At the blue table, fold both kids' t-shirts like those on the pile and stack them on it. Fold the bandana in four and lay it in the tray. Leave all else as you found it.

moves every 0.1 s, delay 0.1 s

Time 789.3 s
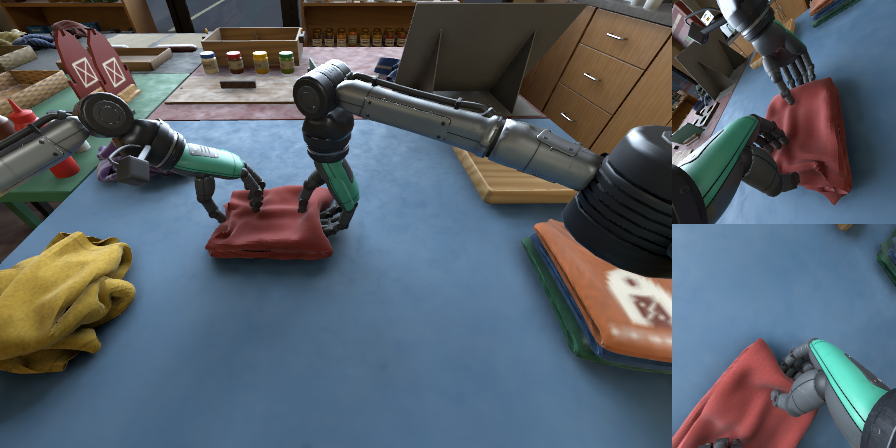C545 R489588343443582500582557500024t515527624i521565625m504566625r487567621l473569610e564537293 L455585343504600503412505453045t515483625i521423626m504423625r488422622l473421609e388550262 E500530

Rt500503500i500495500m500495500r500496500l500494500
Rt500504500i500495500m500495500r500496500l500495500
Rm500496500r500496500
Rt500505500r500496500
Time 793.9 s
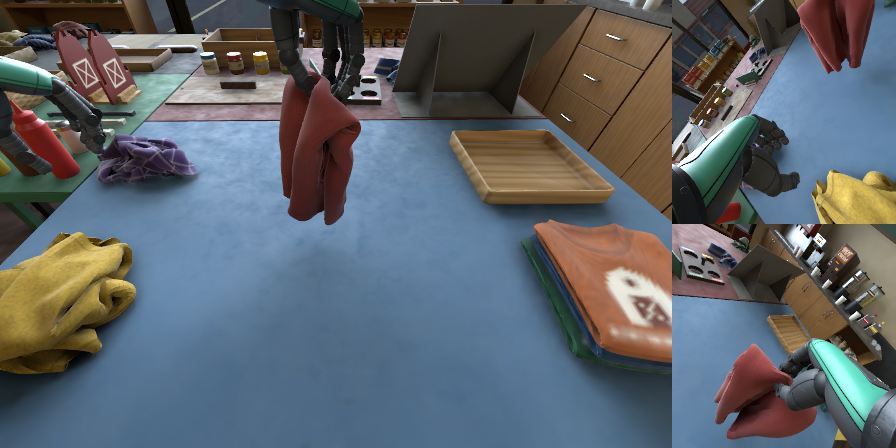C545 R495533339509599508579488560002t515538623i521555626m504555625r487550622l472552609e545493281 L411549331500600500442500418045t515483625i521423626m504423625r488422622l473421609e375534239 E500530

R521488499503484496500 L497497498500498500500
R521490500503483497500 L497497499500498500500
R521492502503483497500t501511496m500497499 L498497499
R523493503503483498500t501512496r500499500l500499500 L499498499500499500500
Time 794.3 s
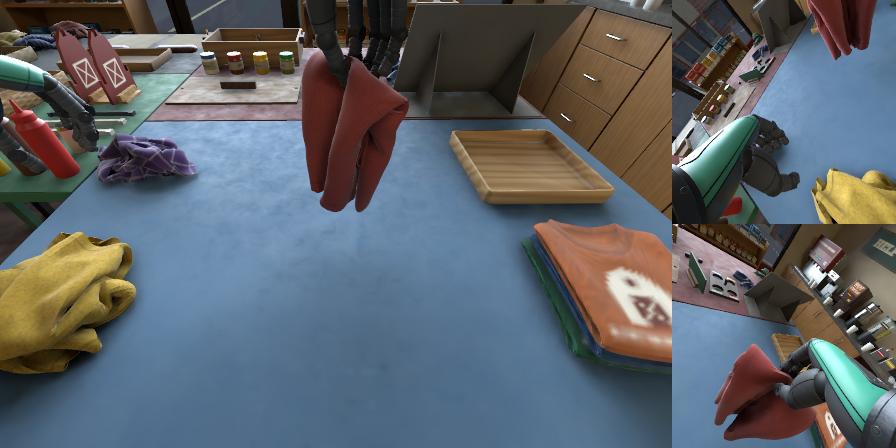C545 R505528340512598515561481577002t516538623i521556626m504555625r487550622l472552609e560487277 L410547331500600500445500417045t515483625i521423626m504423625r488422622l473421609e374534238 E500530

R523494504503482498500 L499498498500499500500
R524493505503482498500m501497499 L499498498500499500500
R523494505503482499500i499490497 L499498499500499500500
R521495505503484499500
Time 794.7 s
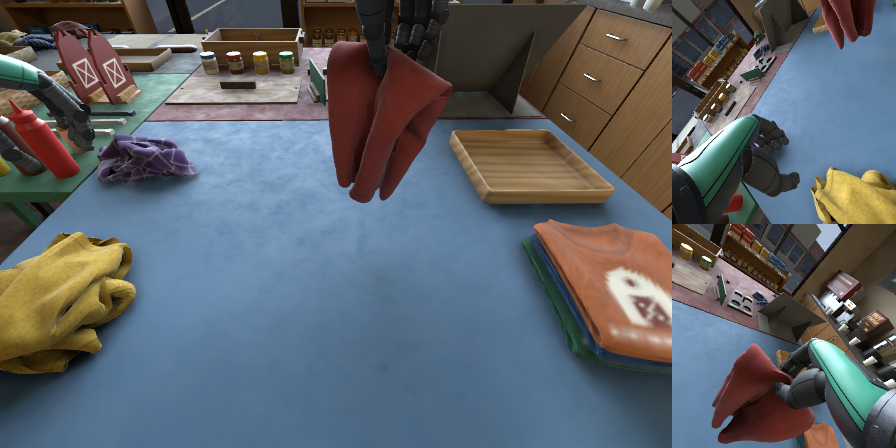C545 R514525342510597522538476589002t516538623i521556626m504555625r487549622l472551609e577487274 L409547330500600500446500416045t515483625i521423626m504423625r488422622l473421609e374533238 E500530

R519496505502486499500m500496498 L500499500500499500500
R515497504502489500500 L500499499
R511498503501492500500r500499500
R506498501501495500500
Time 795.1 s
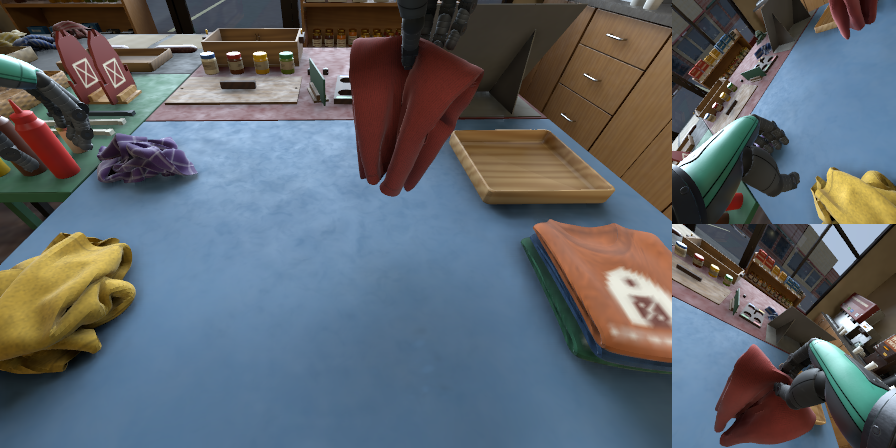C545 R521524344505596527520473594002t516538624i521556626m504554625r487549622l472551609e590491270 L409547330500600500447500415045t515483625i521423626m504423625r488422622l473421609e374533238 E500530

hold
hold
hold
hold
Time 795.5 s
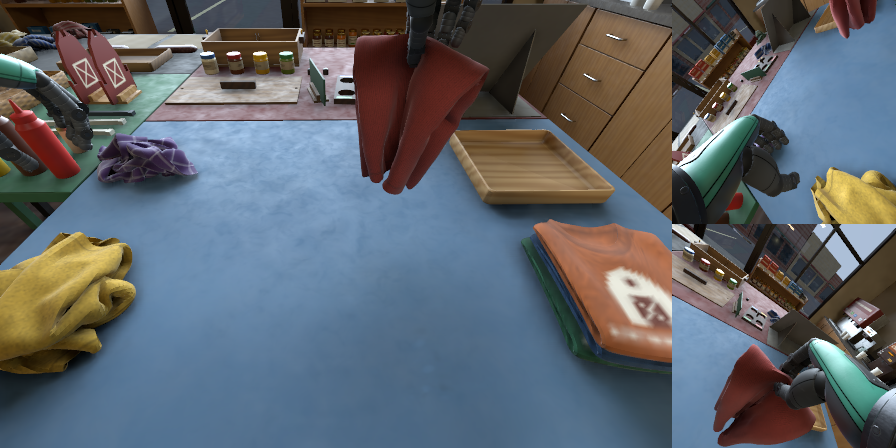C545 R522524345505596528517472594002t516538624i521556626m504554625r487548622l472551609e593492269 L409547330500600500447500415045t515483625i521423626m504423625r488422622l473421609e374533238 E500530

hold
hold
hold
hold
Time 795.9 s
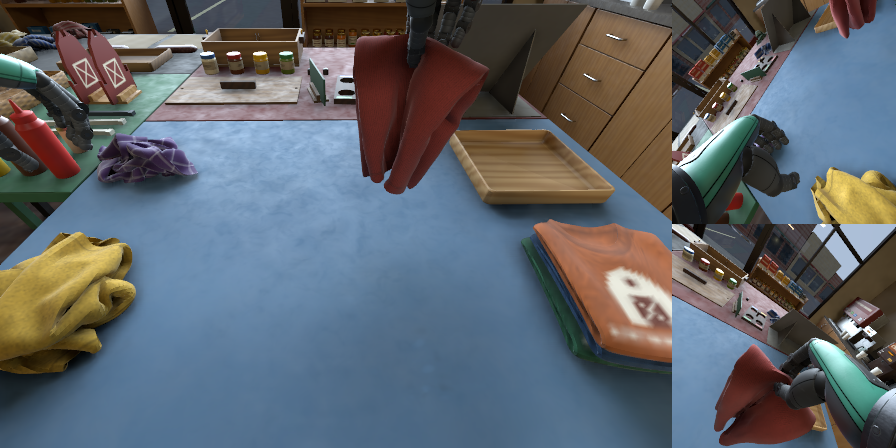C545 R522524345505596527517472594002t516538624i521556626m504554625r487548622l472551609e593492269 L409547330500600500447500415045t515483625i521423626m504423625r488422622l473421609e374533238 E500530

hold
hold
hold
hold
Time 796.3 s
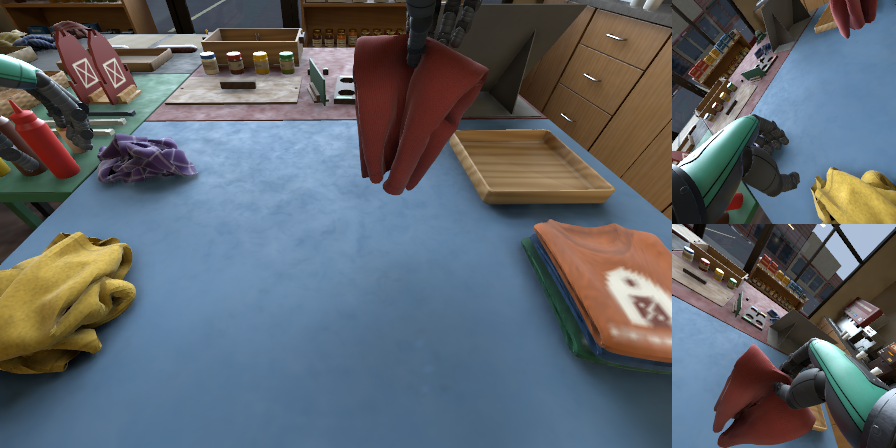C545 R522524345505596527517472594002t516538624i521556626m504554625r487548622l472551609e593492269 L409547330500600500447500415045t515483625i521423626m504423625r488422622l473421609e374533238 E500530

hold
hold
hold
hold
hold
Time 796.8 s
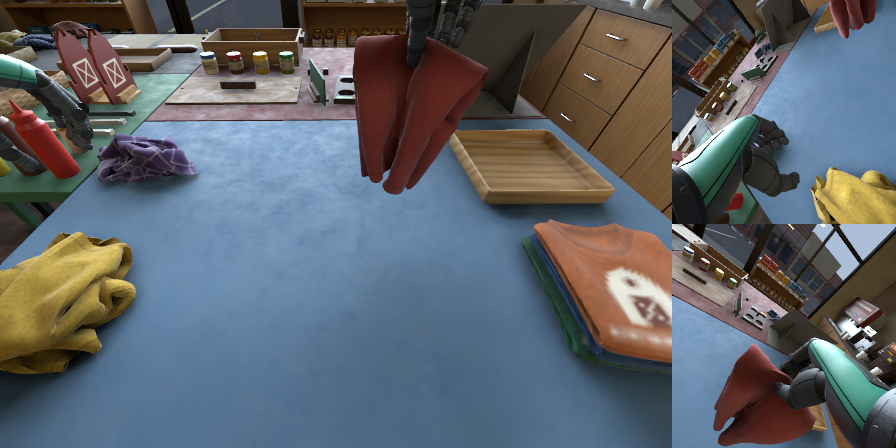C545 R522524345505596527517472594002t516538624i521556626m504554625r487548622l472551609e593492269 L409547330500600500447500415045t515483625i521423626m504423625r488422622l473421609e374533238 E500530

hold
hold
hold
hold
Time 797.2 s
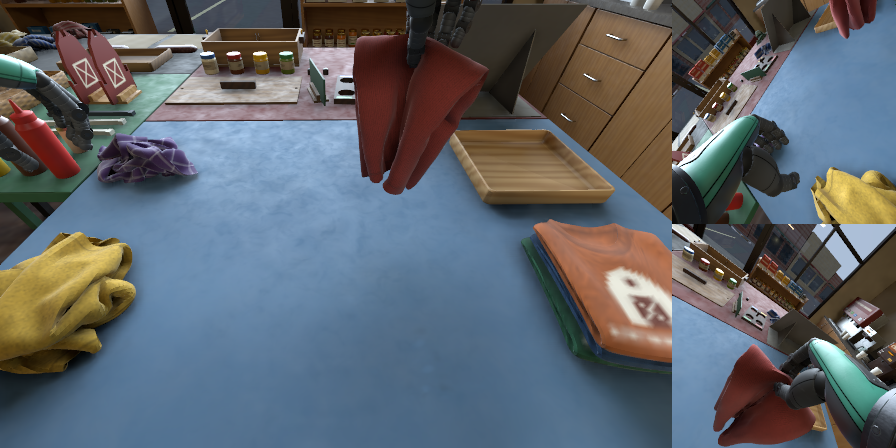C545 R522524345505596527517472594002t516538624i521556626m504554625r487548622l472551609e593492269 L409547330500600500447500415045t515483625i521423626m504423625r488422622l473421609e374533238 E500530

hold
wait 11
B497497500
B492492500
B485484500
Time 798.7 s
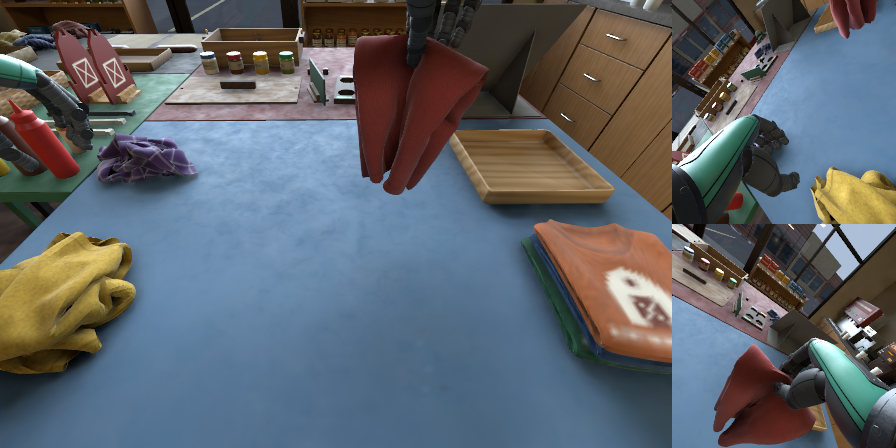C545 R522524345505596527517472594002t516538624i521556626m504554625r487548622l472551609e593492268 L409547330500600500447500415045t515483625i521423626m504423625r488422622l473421609e375533237 E500530

R503498497 B478477500
B472471500
B467467500
L500499499 B463463501
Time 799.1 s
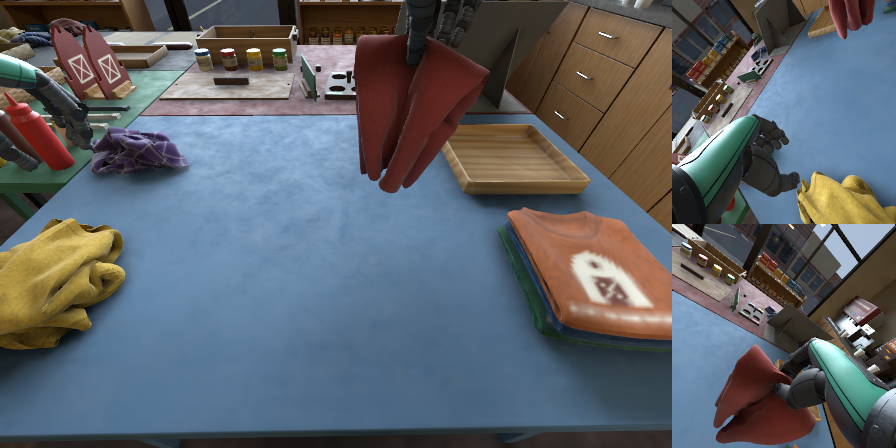C545 R522524345505596527517472594002t516538624i521556626m504554625r487548622l472551609e593492269 L409547330500600500447500415045t515483625i521423626m504423625r488422622l473421609e374533237 E500530

B460460501
B459458500
B458457500
B459458501
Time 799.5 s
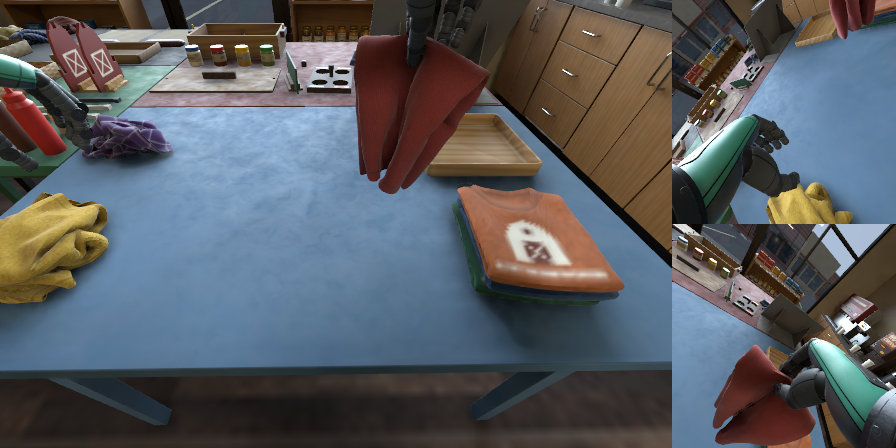C545 R522524345505596527517472594002t516538624i521556626m504554625r487548622l472551609e593492269 L409547330500600500447500415045t515483625i521423626m504423625r488422622l473421609e374533238 E500530

B462461501
B466465500
B470470500
B476475500
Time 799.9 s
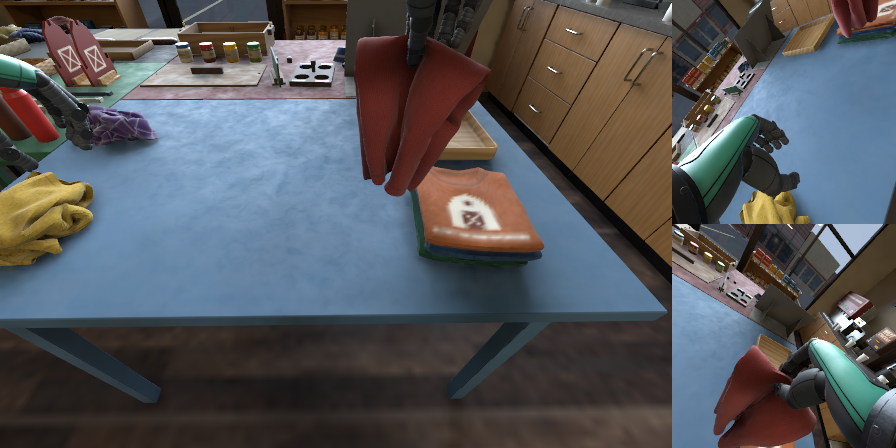C545 R522524345505596528517472594002t516538624i521556626m504554625r487548622l472551609e592492269 L409546330500600500447500415045t515483625i521423626m504423625r488422622l473421609e374533238 E500530

B482482500
B489489500
hold
hold
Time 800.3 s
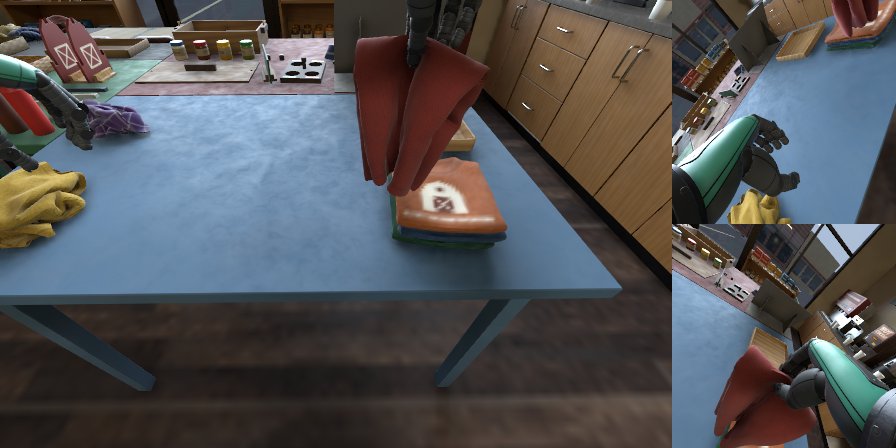C545 R522524345504596528518472594002t516538624i521556626m504554625r487548622l472551609e592493269 L409546330500600500447500415045t515483625i521423626m504423625r488422622l473421609e373533238 E500530

hold
hold
hold
hold
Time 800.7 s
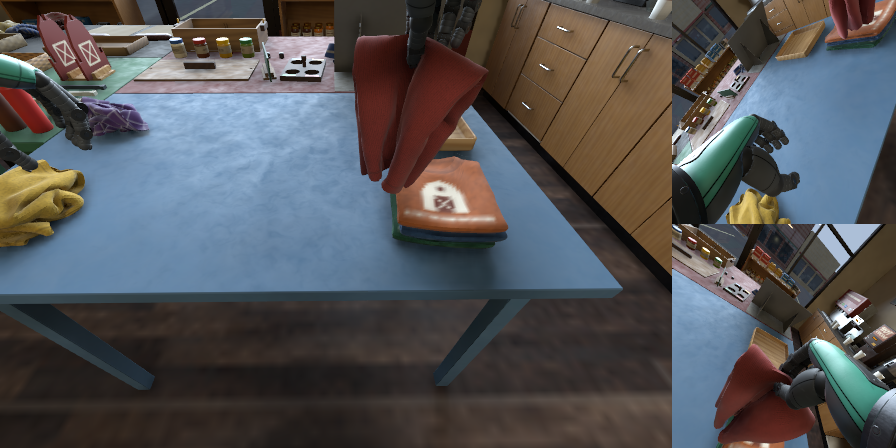C545 R522524345505596527517472594002t516538624i521556626m504554625r487548622l472551609e593492269 L409547330500600500447500415045t515483625i521423626m504423625r488422622l473421609e374533237 E500530

hold
hold
R500500500
hold
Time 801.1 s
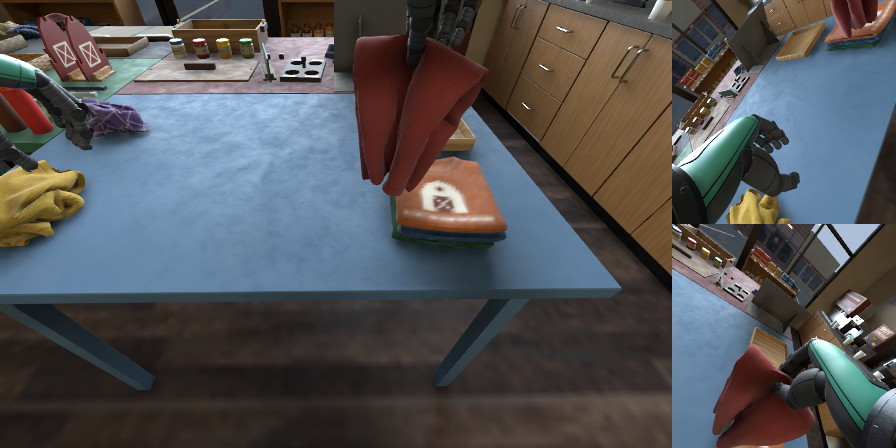C545 R522524345505596527517472594002t516538624i521556626m504554625r487548622l472551609e593492269 L409547330500600500447500415045t515483625i521423626m504423625r488422622l473421609e374533237 E500530

hold
hold
hold
hold
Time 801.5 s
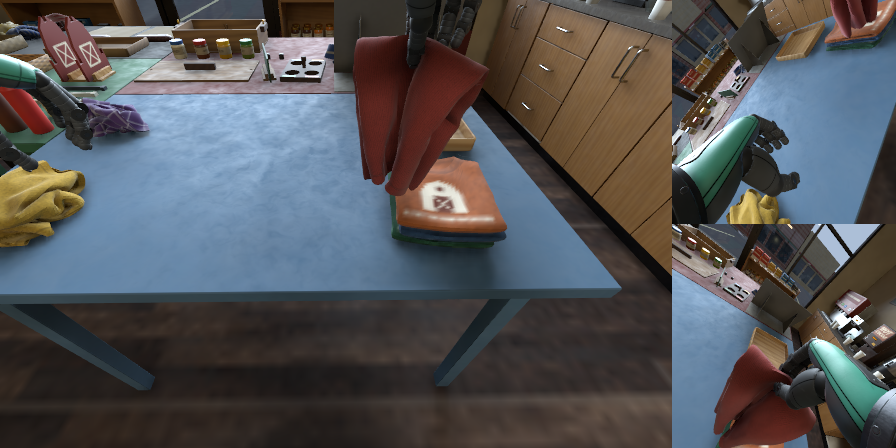C545 R522524345505596528517472594002t516538624i521556626m504554625r487548622l472551609e593492269 L409546330500600500447500415045t515483625i521423626m504423625r488422622l473421609e374533238 E500530

hold
R503499504
R506500509501499500500
R510500514 L500500500
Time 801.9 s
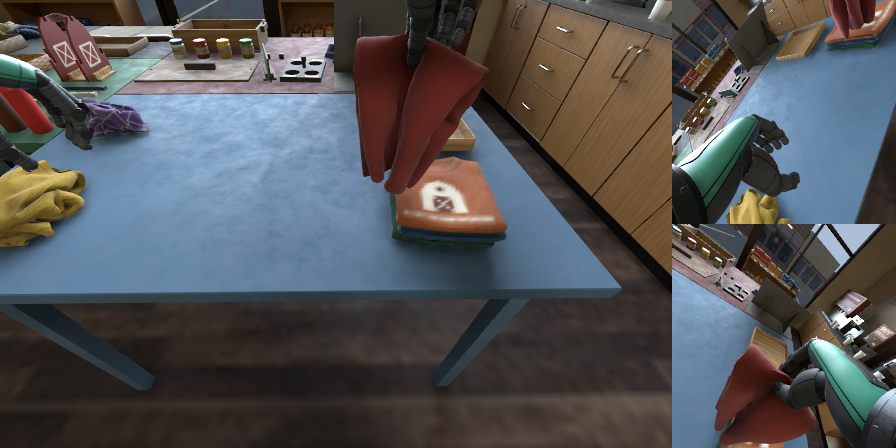C545 R523524346505596528517472594002t516538624i521556626m504554625r487548622l472551609e593493269 L409547330500600500447500415045t515483625i521423626m504423625r488422622l473421609e374533238 E500530

R512500517501499500500
R514500520502498500500
R515500522502498499500
R517500524502498499500
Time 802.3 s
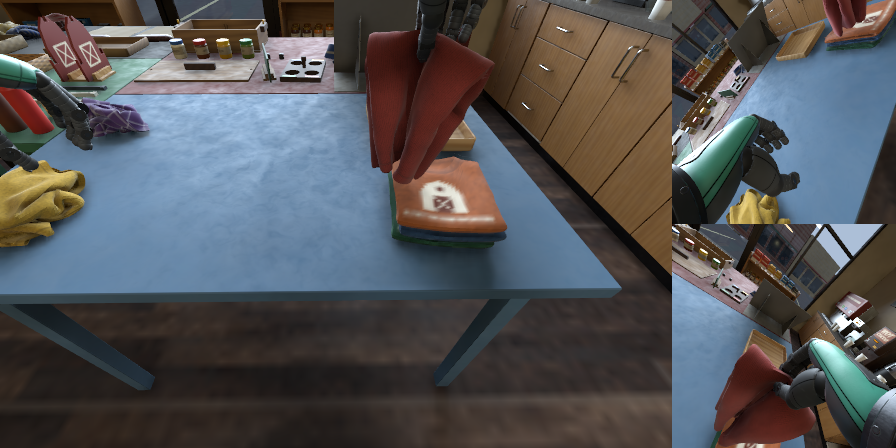C545 R527524353504596529515470594002t516538624i521556626m504554625r487548622l472551609e595495270 L409547330500600500447500415045t515483625i521423626m504423625r488422622l473421609e374533238 E500530

R518500526503498500500e503505501
R519500527503498500500
R519500527503498500500
R519500527502498500500
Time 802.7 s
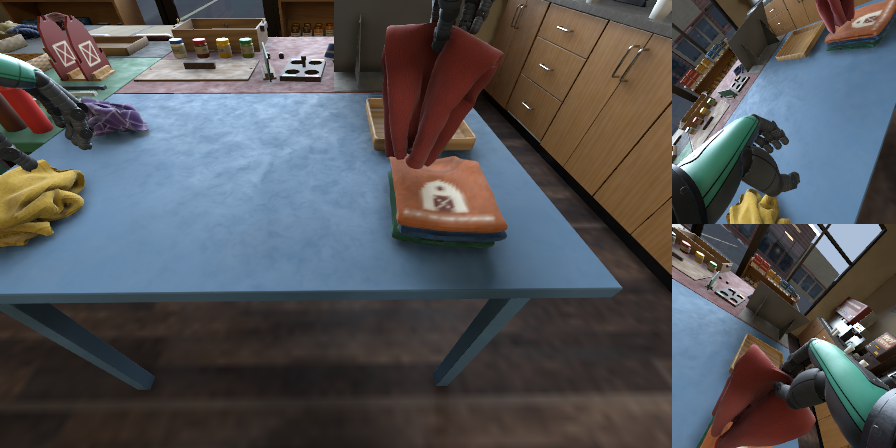C545 R535524364504595532512468594002t516538624i521556626m504554625r487548622l472551609e596498270 L409546330500600500447500415045t515483625i521423626m504423625r488422622l473421609e374533237 E500530

R518500526502498500500
R516500524503498500500
R515499523503498499500
R514499520e497503504
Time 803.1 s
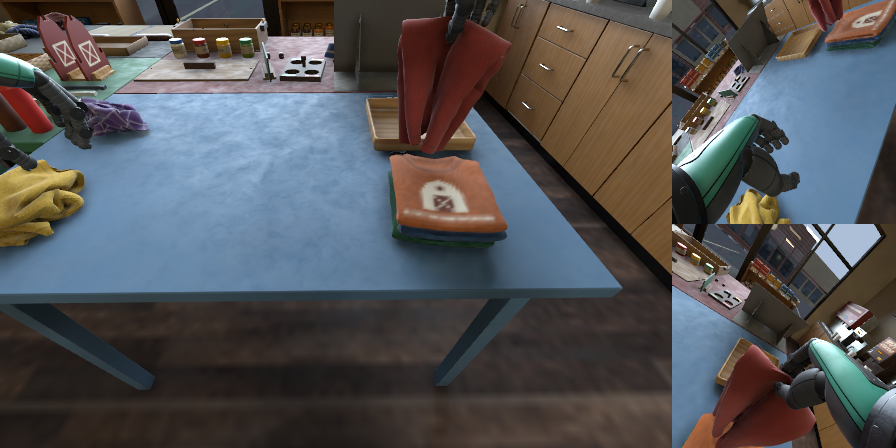C545 R542524375503594535510465593002t516538623i521556626m504554625r487548622l472551609e596501272 L409546330500600500447500415045t515483625i521423626m504423625r488422622l473421609e374533237 E500530

R512499517502499500500e497501503
R509500513
R507501509501499500500
R504499505
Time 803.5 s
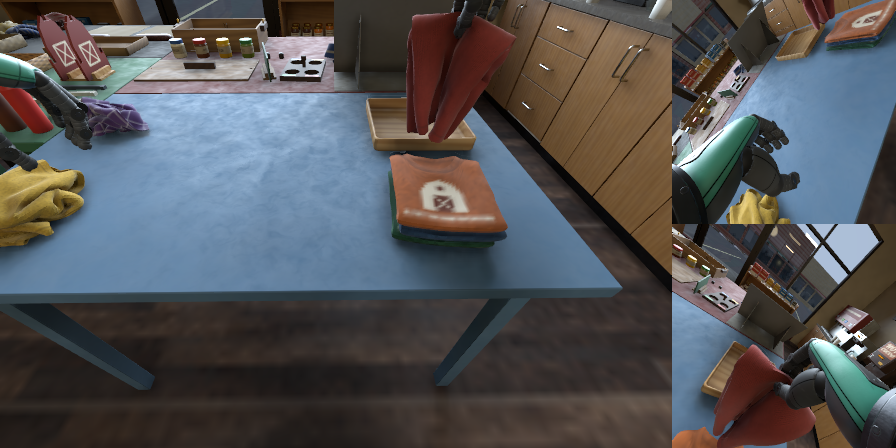C545 R547524383503593537508463593001t516538623i521556626m504554625r487548622l472551609e595502274 L409546330500600500447500415045t515483625i521423626m504423625r488422622l473421609e374533238 E500530

hold
hold
hold
hold
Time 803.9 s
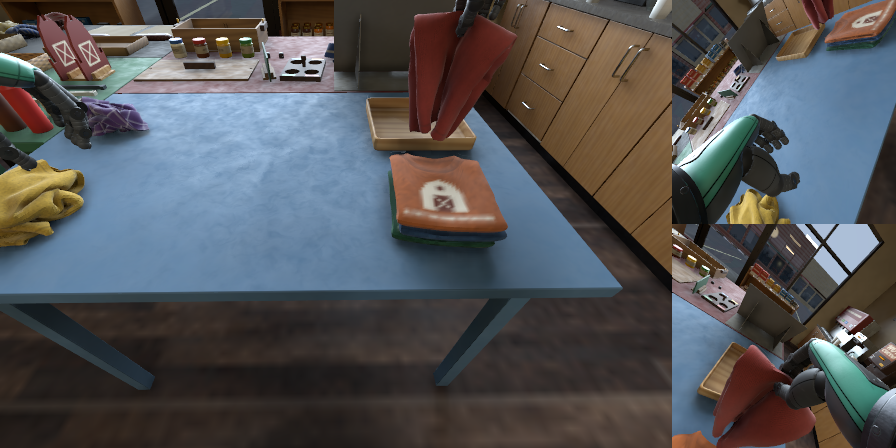C545 R548524385503593537507463592001t516538623i521556626m504554625r487548622l472551609e595503275 L409546330500600500447500415045t515483625i521423626m504423625r488422622l473421609e374533238 E500530

hold
hold
hold
hold
